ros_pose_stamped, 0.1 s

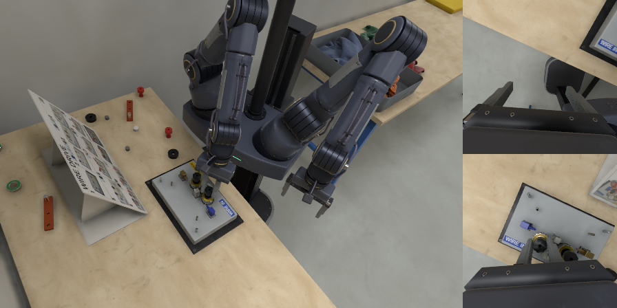R 360 71 946, 27 5 -96, 20 -98 0, 28. L 240 331 994, 0 0 -100, 0 -100 0, 110. Base. Camera 835 332 1791, -59 -26 -77, -56 82 15
right_pose: {position: {x: 0.3598, y: 0.0714, z: 0.9464}, orientation: {x: -0.985, y: -0.099, z: -0.138, w: 0.013}}
right_gripper: {position: 0.0276}
left_pose: {position: {x: 0.2405, y: 0.3308, z: 0.9941}, orientation: {x: 1.000, y: 0.000, z: -0.001, w: 0.000}}
left_gripper: {position: 0.1100}
base: {forward: 0.0000, left: 0.0000, turn_left: 0.000}

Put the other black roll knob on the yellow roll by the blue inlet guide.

right_pose: {position: {x: 0.3595, y: 0.0709, z: 0.9436}, orientation: {x: -0.986, y: -0.098, z: -0.138, w: 0.013}}
right_gripper: {position: 0.0150}
left_pose: {position: {x: 0.2407, y: 0.3307, z: 0.9942}, orientation: {x: 1.000, y: 0.000, z: -0.001, w: 0.000}}
